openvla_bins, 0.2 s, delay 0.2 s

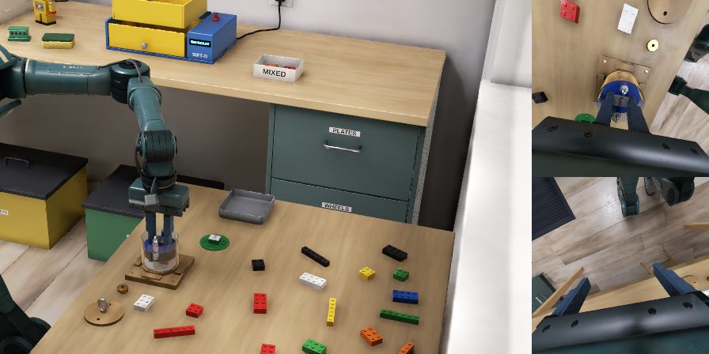R -553 162 1318, -5 89 46, 43 -40 81, 110. L -215 124 1614, -4 88 47, -96 -16 22, 23. Base. Camera 946, 5 -89 -46

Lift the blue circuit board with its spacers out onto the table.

128 128 128 128 128 128 255 129 113 122 128 128 128 35 128 128 128
